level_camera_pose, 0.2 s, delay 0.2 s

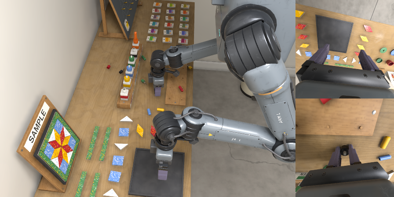R 52 1104 1048, 0 100 0, 9 0 -100, 27. L 58 910 529, 0 100 0, -11 0 -99, 94. Base. Camera 1119, 0 74 67, 100 0 0
R513776512500600500509500400027 L514728382500600500489500401094 B500500500

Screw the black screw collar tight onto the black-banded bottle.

R512766513500600500534500406000
